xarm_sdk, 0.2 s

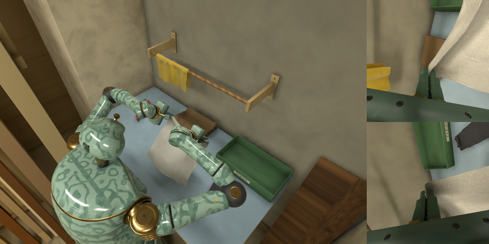R 490 -120 366, 74 -1 -67, -67 1 -74, 2. L 491 120 364, 74 1 -67, -67 1 -74, 2. Base. Camera -45 -548 1158, 49 52 -70, 71 -70 -2
right.set_servo_cartesian([490.3, -120.1, 365.6, -132.2, 0.0, -91.0])
right.set_gripper_position(15)
left.set_servo_cartesian([490.9, 120.3, 364.5, -131.9, 0.6, -89.8])
left.set_gripper_position(15)
base.move(0.0, 0.0, 0.0)

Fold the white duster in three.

right.set_servo_cartesian([475.0, -119.3, 356.3, -140.8, 0.3, -91.0])
right.set_gripper_position(0)
left.set_servo_cartesian([475.6, 120.2, 355.2, -140.5, 0.6, -89.9])
left.set_gripper_position(0)
base.move(-0.1, -0.3, 0.0)
